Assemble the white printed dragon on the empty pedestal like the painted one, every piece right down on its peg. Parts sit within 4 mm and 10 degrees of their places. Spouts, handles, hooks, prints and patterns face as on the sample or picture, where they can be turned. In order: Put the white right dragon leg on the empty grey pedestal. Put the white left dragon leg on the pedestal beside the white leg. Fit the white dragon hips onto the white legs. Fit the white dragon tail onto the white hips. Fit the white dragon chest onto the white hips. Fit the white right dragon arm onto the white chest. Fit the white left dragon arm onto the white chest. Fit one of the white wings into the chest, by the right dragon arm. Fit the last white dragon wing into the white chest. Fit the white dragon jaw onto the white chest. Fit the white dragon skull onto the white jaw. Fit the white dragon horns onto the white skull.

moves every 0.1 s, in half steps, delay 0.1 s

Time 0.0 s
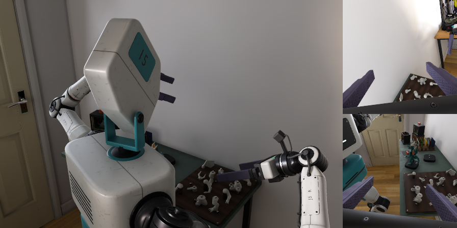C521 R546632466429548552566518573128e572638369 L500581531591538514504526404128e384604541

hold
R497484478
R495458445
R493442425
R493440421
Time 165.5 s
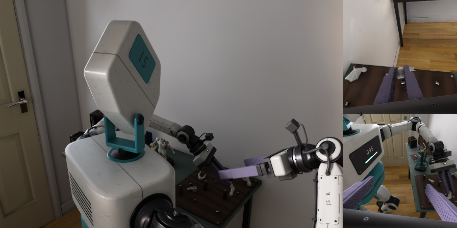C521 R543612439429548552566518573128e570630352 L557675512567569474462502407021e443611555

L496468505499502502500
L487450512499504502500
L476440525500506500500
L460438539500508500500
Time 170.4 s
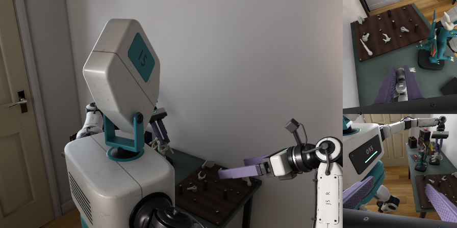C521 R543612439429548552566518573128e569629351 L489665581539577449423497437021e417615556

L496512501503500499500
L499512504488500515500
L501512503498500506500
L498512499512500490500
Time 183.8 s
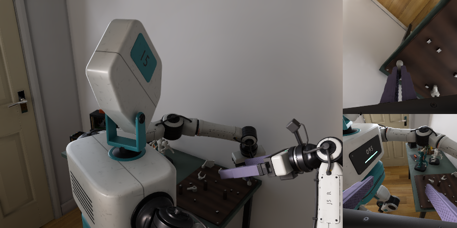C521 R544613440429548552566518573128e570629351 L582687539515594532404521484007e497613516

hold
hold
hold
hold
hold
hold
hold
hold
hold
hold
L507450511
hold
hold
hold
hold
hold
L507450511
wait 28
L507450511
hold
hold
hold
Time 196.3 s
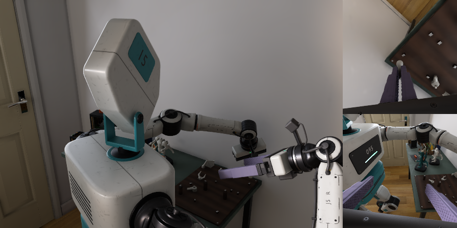C521 R543612439429548552566518573128e569629351 L583678540518591536405525484007e496609517

L499504497
hold
hold
hold
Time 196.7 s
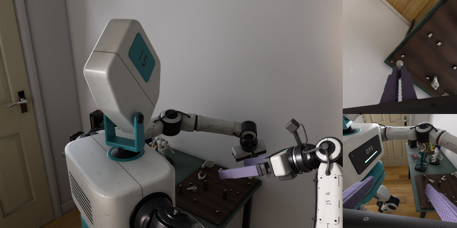C521 R543612439429548552566518573128e569629351 L583679540518592536404525484007e496609517

hold
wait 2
L500484500
L497468501
L489448507
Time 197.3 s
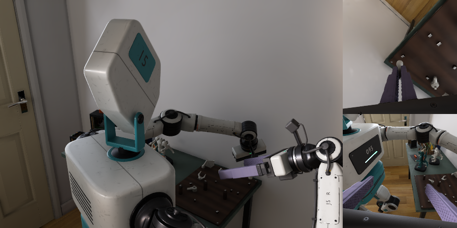C521 R543612439429548552566518573128e570629351 L583678540518592536404525484007e496609517

L476434513
L463424520e461444537
L447426528497500501500e449442545
L436432536
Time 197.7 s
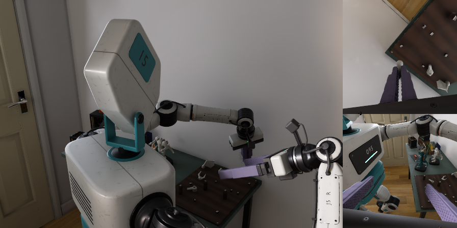C521 R543612439429548552566518573128e570629351 L578665543518591536404525485007e491599523

L428442540497500501500
L423452542
L418460543497498501500
L416468544
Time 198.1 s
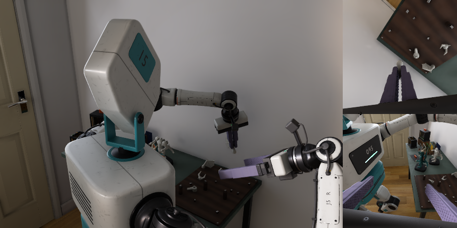C521 R543612439429547552566518573128e569629351 L563651551518592535404525485007e476590535

L415474548
L412482549497500501500
L412488549
L413492547
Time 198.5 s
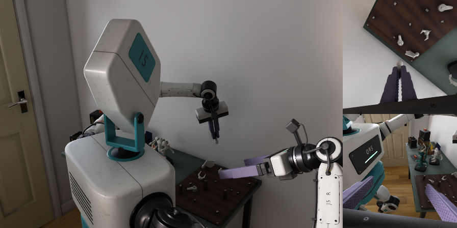C521 R543612439429547552566518573128e569629351 L544646562518592534404525484007e457587545

L413498547e415506522
L412500549497500501500e415510518
L412500549e416516514
L410500548497498501500
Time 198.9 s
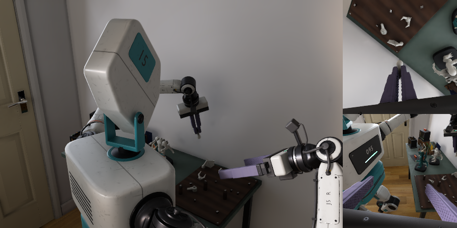C521 R543612439429547552566518573128e569629351 L524644573519593533405525484007e437589551

L410500548
L413502547
L413504547498500499500
L413512547
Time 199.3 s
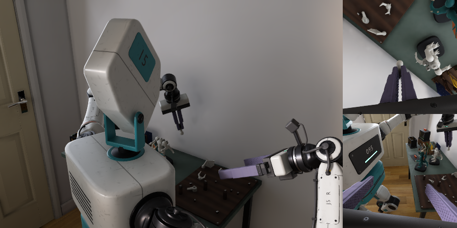C521 R543612439429548552566518573128e569629351 L505645584518593532405525483007e419595553

L417522546
L436534536499500502500
L455542524
L478536513
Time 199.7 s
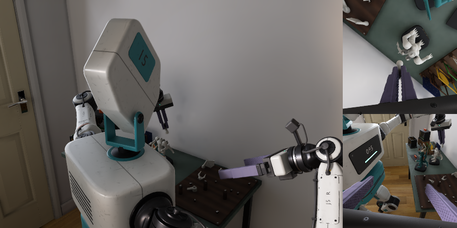C521 R543612439429548552566518573128e569629351 L487650593519593530405525483007e404603551

L494526504
L501514498
L501506498
L500502500
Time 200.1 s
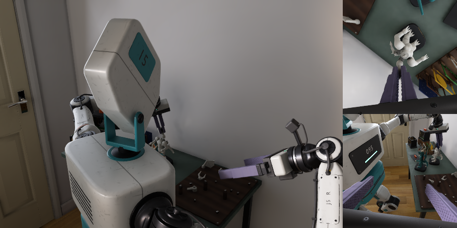C521 R543612439429548552566518573128e569629351 L484656595518593531405524483007e402606551

hold
hold
L500504500497500503500
L499508502494500504500
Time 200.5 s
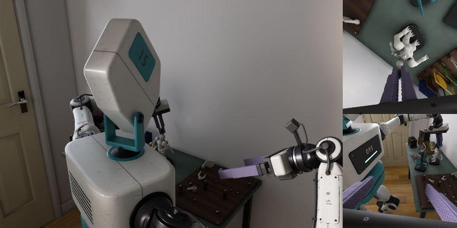C521 R543612439429548552566518573128e569629351 L484656595518594530405524483007e402606551

L499510502
L500508500499500502500
L501508498495500507500
L501510498492500510500
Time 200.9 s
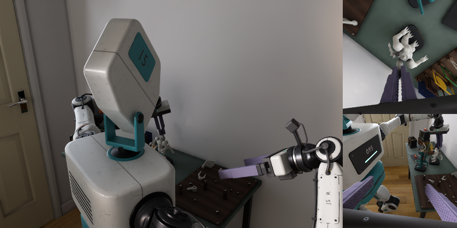C521 R543612439429548552566518573128e569629351 L484658595516595528404521482007e403606551

L495514496501500498500
L490514492509500486500
L493510495499500497500
L500508500486500514500e537472509
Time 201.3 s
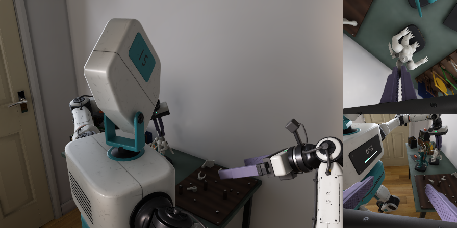C521 R543612439429548552566518573128e569629351 L483659594519594530405525482007e401607551

L500508500496500505500
L495504496510500489500
L496506499501500498500
L503508503486500514500
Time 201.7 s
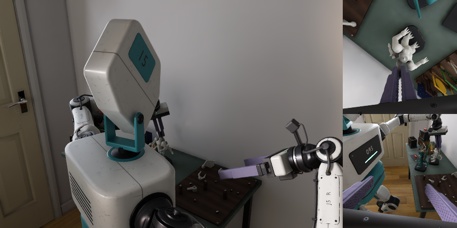C521 R543612439429548552566518573128e570629351 L483660594518594529405524482007e401606551

L502510501496500505500
L495510496511500487500
L496510499501500496500
L503512503486500514500
